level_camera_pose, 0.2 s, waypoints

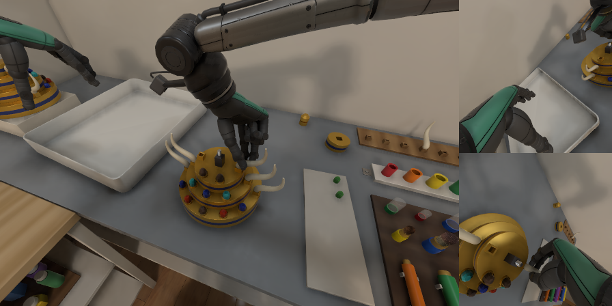R 34 277 251, 21 82 -53, 59 32 74, 5, tips 12 35 124, 23 55 125, 6 56 125, -10 43 56, -22 42 51. L -326 183 347, 0 100 0, -57 0 -82, 96, tips 15 12 123, 21 -106 124, 4 -106 125, -13 -107 122, -28 -104 102. Base. Head -3 31. Camera 406, 1 71 70, 100 -1 0
R509569313521582447559532574005t500500500i500500500m500500500r500500500l500500500 L419546337500600500443500418096t500500500i500500500m500500500r500500500l500500500 B500500500 E500500

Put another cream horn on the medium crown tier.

R508570313520583448557533575000t508522492i499493498m500490495l501499501 L418546337
